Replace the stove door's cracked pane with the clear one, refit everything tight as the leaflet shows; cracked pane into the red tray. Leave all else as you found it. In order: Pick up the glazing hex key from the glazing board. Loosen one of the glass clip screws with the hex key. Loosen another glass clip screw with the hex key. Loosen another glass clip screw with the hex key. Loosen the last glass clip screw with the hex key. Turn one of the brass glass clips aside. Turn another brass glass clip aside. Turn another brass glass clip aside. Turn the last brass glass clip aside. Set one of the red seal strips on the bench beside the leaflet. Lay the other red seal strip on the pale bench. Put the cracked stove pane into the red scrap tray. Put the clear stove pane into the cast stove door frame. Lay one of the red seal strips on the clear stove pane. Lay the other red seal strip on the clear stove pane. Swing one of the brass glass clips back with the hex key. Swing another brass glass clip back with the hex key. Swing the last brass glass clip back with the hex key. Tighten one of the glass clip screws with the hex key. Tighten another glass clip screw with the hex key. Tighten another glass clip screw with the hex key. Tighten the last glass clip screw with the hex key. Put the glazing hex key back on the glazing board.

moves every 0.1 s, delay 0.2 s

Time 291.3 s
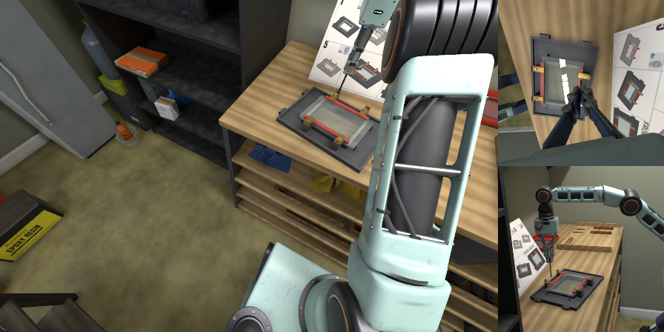C557 R575587396500600499514501599004e552532313 E530558

R500503500
hold
hold
hold
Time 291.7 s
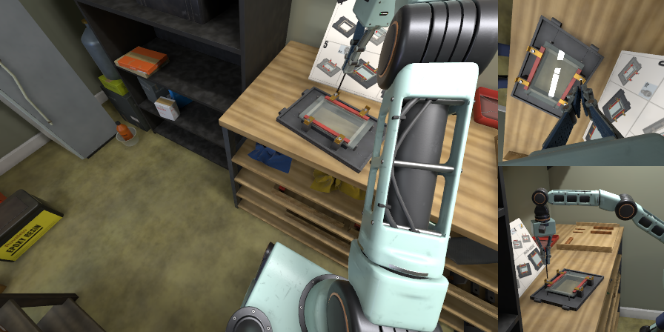C557 R575589398500600500495500600004e553532313 E530558

R500503499
R500506499
R500507500
R500507500
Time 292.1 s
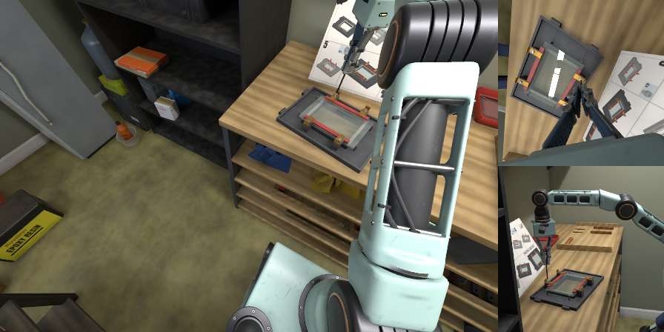C557 R575590397500600500495500600004e553532313 E530558

hold
R500502500
hold
R500501500
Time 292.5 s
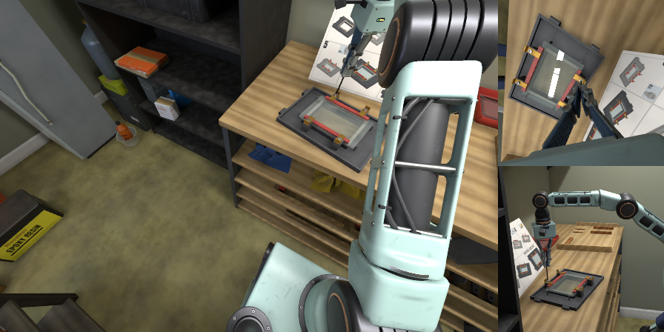C557 R575592397500600500495500600004e552531313 E530558

R500501500500504500500
R500501500500523500500
R500501500500544500500
R500501500500553500500e493504505
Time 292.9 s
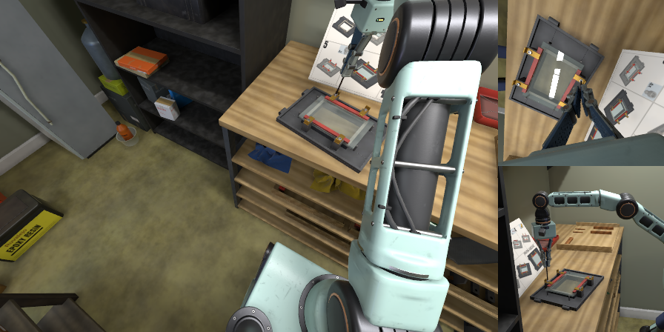C557 R575592397500600501510499600004e552531313 E530558

R500501501499555500500
R500501501499555500500
R500501500500556500500
R501501500500556500500
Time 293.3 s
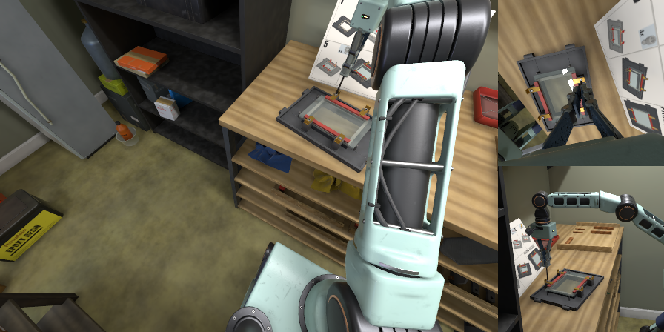C557 R575592397500600500579500562004e550533314 E530558

R500501499500555500500
R499501500499555499500
R499501500499555499500
R500500500499556500500e493504504
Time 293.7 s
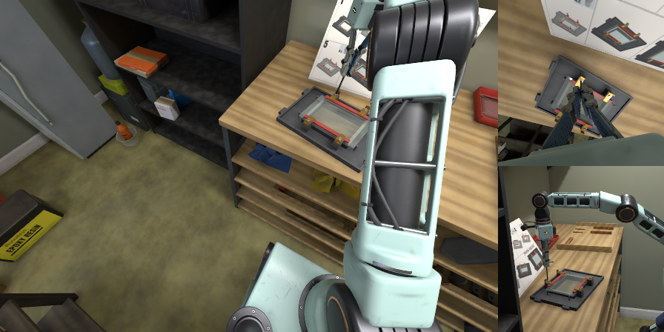C557 R575592397500600501599500483004e547533314 E530558

R500500500500555500500
R500500499500556500500
R500500499500555500500
R500500499500555500500
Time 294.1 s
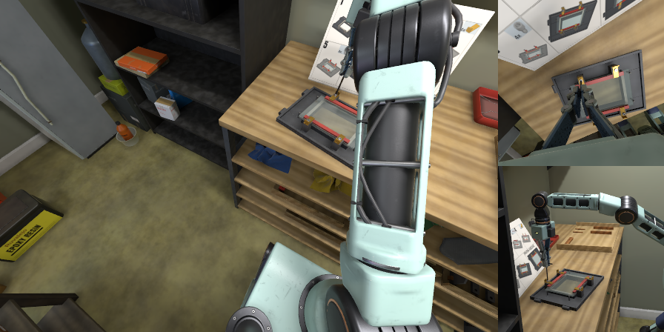C557 R575592397500600500554500416004e545534315 E530558

R500500500499556500500
R500500500499555500500
R500500499500556500500e493505504
R499500500500555499500
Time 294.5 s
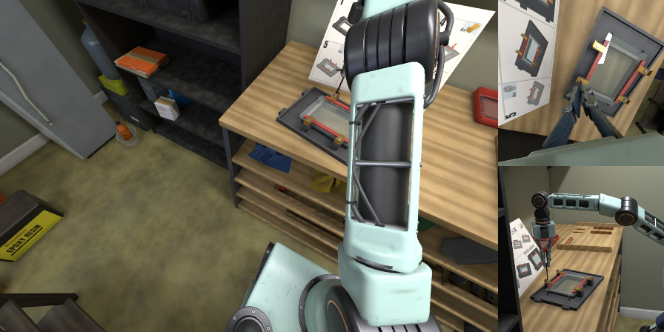C557 R575592397499600500473500404004e543535316 E530558

R499500500499555499500
R500500500499555500500
R500500500500555500500
R500500500500555500500
